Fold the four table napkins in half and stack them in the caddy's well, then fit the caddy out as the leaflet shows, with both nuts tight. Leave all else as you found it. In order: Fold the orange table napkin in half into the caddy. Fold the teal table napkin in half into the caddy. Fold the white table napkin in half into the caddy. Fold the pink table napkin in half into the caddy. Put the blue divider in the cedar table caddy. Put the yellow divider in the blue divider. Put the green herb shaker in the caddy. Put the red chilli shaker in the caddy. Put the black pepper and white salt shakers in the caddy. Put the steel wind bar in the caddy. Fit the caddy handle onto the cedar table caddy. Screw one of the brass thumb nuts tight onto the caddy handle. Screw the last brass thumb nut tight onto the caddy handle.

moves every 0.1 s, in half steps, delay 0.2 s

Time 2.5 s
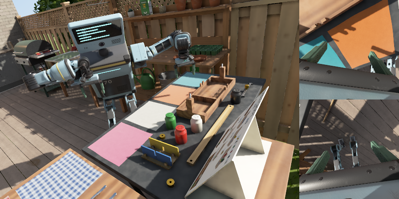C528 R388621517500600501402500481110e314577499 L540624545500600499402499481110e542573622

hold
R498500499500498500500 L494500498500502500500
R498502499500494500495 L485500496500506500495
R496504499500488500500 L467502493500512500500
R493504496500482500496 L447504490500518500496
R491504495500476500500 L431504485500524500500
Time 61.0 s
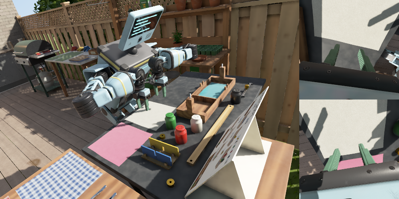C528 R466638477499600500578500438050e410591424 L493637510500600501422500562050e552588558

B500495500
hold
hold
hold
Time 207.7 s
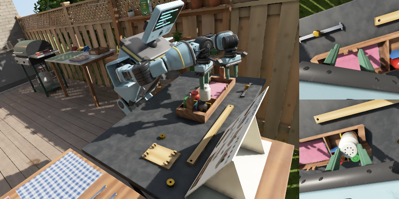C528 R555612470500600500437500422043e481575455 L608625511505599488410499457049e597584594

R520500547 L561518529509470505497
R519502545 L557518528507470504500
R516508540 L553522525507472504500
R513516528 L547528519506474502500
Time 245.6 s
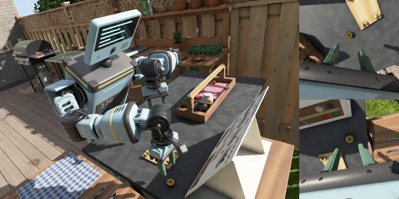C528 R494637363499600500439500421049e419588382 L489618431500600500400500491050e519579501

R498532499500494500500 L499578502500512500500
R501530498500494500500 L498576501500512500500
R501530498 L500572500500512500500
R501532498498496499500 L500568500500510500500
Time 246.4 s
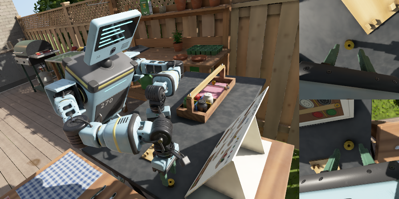C528 R493650363500600500444499417049e418595381 L489646431500600500400500506050e521594501

R500518500 L498518499
R501508498 L501508498
L500506500
hold
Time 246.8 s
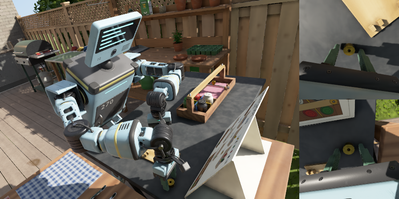C528 R493655362500600500444500417049e418599381 L489653431500600500400500506050e521598501

R500500500
hold
R500500500500500500493 L500500500500500500493
hold
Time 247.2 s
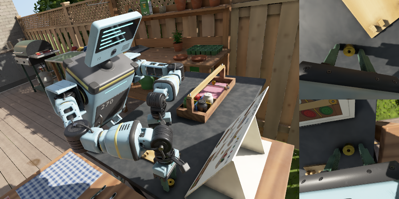C528 R493656362500600500444500417049e418599381 L489654431500600500400500506050e521598501

R500500500500500500493 L500500500500500500493
R500500500500500500493
L500500500500500500493
R500500500500500500493
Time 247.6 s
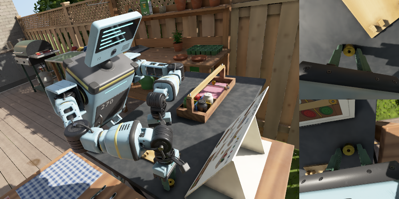C528 R493656362500600500444500417035e418599381 L489654431500600500400500506036e521598501

L500500500500500500493
R500500500500500500493
L500500500500500500493
R500500500500500500493
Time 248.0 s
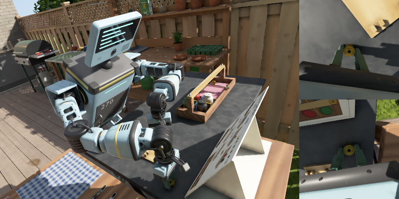C528 R493656362500600500444500417029e418599381 L489654431500600500400500506028e521598501

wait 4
R500498500 L500496500
R500492500 L500492500
R500484500e500484500 L500484500
R499478502 L500478500
R498474501499496502500 L500472500500496500500
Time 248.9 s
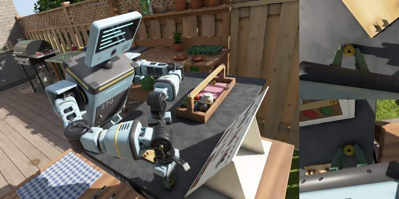C528 R493654362500600500445500417028e418598381 L489652431500600500400500506028e521597501

R497470503499494502500 L501468502500492500500
R494466507500488500500 L503460503500486500500
R489466509500482500500 L503456503500480500500
R489466511500478500500 L503454503500476500500
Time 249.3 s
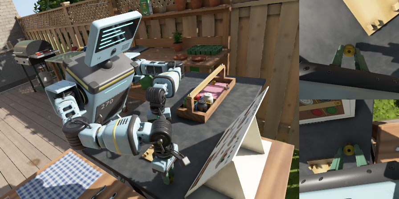C528 R492648363500600500449500414028e417594380 L489645431500600500400500500028e522593502

R489466511500474500500 L505456505500472500500
R487466511500474500500 L507454506500470500500
R486466513500474500500 L505454505500470500500
R486464513502474501500 L505452505500470500500e500468506
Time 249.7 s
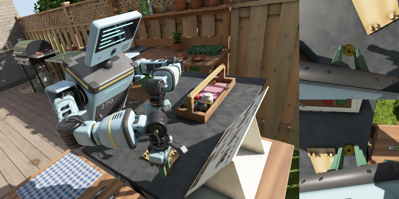C528 R490641366500600500465500406028e414592379 L490636432500600500402500480028e522589503

R486464513502472501500 L505452505500470500500e499468504
R486466513500472500500 L507454506502470501500e499470504
R486468513499474502500 L507454506502470501500
R487464511500474500500e486480496 L505450504500470500500
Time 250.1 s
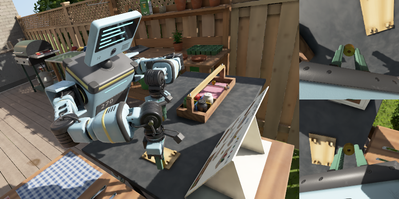C528 R487634368500600500482500402028e412589378 L491627433500600500408500462028e522584504

R488466513500474500500e490480497 L505454505500470500500
R486468513500474500500e488482497 L509458511501470498500
R486472513500474500500 L518464517501470498500
R486474513500474500500 L529472524500470500500
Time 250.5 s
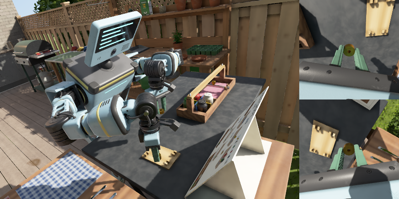C528 R484626371500600500504500400028e408585377 L493616435500600500420500440028e522577505

R486478515499474502500 L539482533499470502500
R486482515499474502500 L549490542500468500500
R483484516500474500500 L555494548500468500500
R484484514500474500500 L557496549500468500500
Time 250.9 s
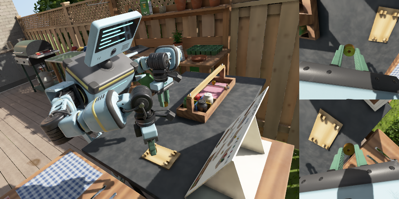C528 R482622374499600500521500402028e406583376 L499612440500600500434500425028e524575510

R484484514500474500500 L555496548502468501500e522496556
R483486516500474500500 L555496548502468501500
R483484516500474500500 L557496549500468500500
R484484514502474501500e484486498 L557498549500468500500
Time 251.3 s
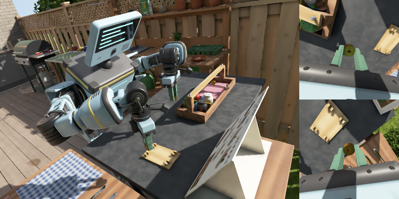C528 R478618377500600499542499409028e403582375 L513611452500600500457500410028e531575525

R486484515502474501500e488482499 L557496549501468498500
R486486515500474500500e484476500 L555496548501468498500
R483484516500474500500 L555496548500468500500
R483484516500474500500 L557498551502468501500
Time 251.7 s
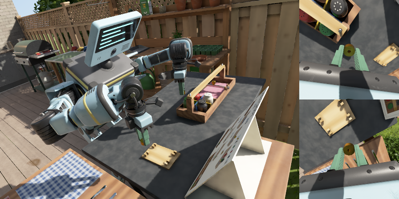C528 R475615380500600500557500418028e400580374 L524610461500600500476500403028e534576534

R486484515500474500500 L555494548502470501500
R486488513499476502500 L551496543500472500500
R487488511500480500500 L544496537501476498500e500494537
R489490509500486500500e492490500 L532498527501482498500
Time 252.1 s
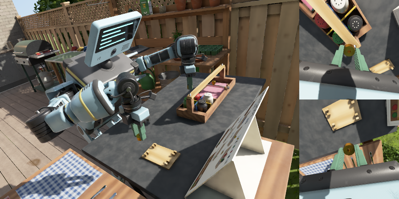C528 R471612384500600500573500432028e397577374 L537609472499600500502500400028e536577546

R495494505500492500500e491484502 L516496517500490500500
R499498502 L508500508
L504500501500498500500
hold
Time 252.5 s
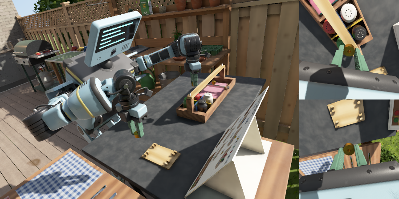C528 R470611385500600500578500437028e396575374 L542609476500600500511500401028e536576551

hold
hold
B500502500
B500505500
L499500502 B500508500
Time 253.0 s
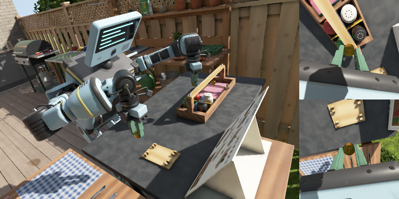C528 R470610385500600500578500437028e396575374 L542609476500600500511500401028e536576551

B500511500
B500514500
B500517500
B500520500
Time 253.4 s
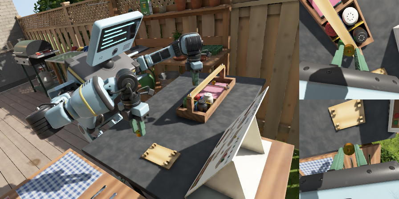C528 R472611387500600500578500437028e398575377 L544609479500600500511500401028e538576553

B500523500
R499498502 B500526500
B500528500
B500530500
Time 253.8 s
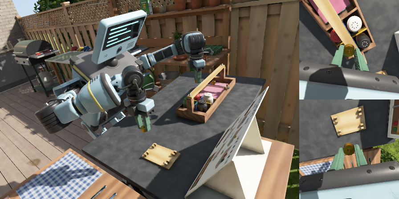C528 R477611394500600500578500437028e403575383 L549609485500600500511500401028e543576559

R500500500 B500532500
B499534500
B499536500
B500537499
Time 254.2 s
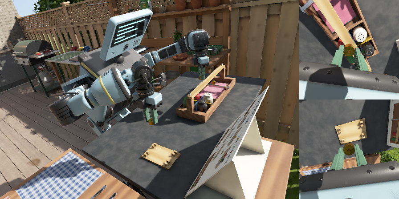C528 R486610405500600500578500437028e413575396 L558609497500600500511500401028e553576572

B500538499
B500539500
B500539500
B500540500
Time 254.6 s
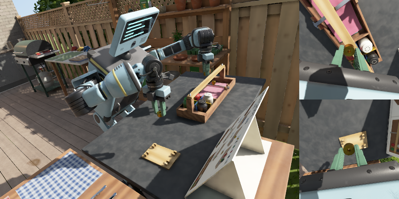C528 R494611416500600500578500437028e420575406 L567609507500600500511500401028e561576582

B500540500
B500539500
B500539500
B500538500
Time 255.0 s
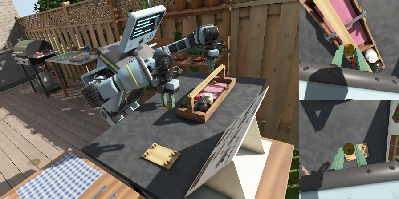C528 R505611430500600500578500437028e431575419 L577609521500600500511500401028e571576595

B500537500
B499536500
B499535500
B500533500
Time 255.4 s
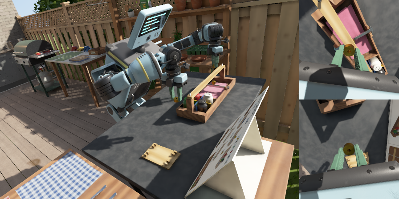C528 R517611444500600500578500437028e444575435 L589609535500600500511500401028e584576611

B500531499
B500529499
B500526500
B500523500
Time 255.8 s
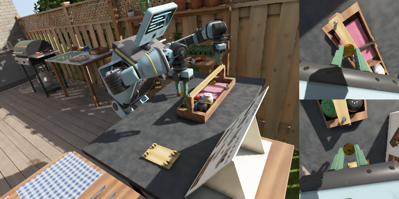C528 R525611455500600500578500437028e452575446 L597609546500600500511500401028e593576621

B500521500
B500518500
B500515500
B500512500
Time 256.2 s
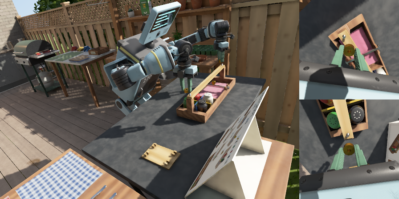C528 R531610463500600500578500437028e457575453 L604609554500600500511500401028e598576629

B500509500
B500506500
hold
hold
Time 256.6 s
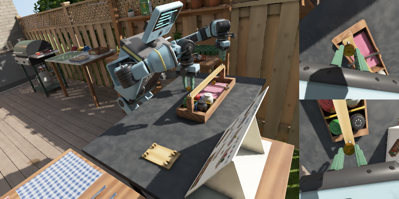C528 R534610466500600500578500437028e460575456 L607609558500600500511500401028e601576632

hold
L500500500
R500502500 L500504500
R501506498 L500508500
